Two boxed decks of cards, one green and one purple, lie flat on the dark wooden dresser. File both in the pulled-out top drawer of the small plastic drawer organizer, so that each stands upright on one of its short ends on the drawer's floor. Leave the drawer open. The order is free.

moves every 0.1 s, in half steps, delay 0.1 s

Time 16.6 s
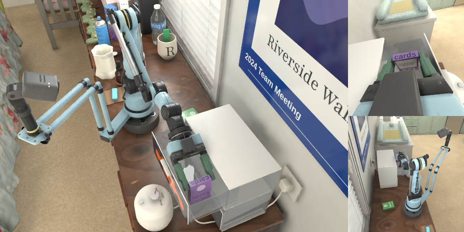C546 R509683358533541415407500463067

R499460502
R502440507
R505428517502498501500
R515424548503492503500
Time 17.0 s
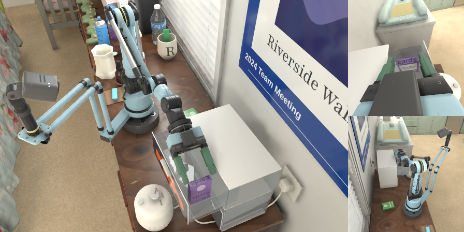C546 R510674359533542415407500463067

R523430580504484506500
R526444607509478512500
R523458622512474519500
R516476635516470527500
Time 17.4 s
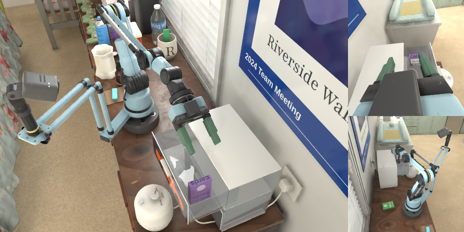C546 R513662372539546420411497455067

R509496639521466531517
R502514640523462536500
R496530638523458538500
R492542631521456537500
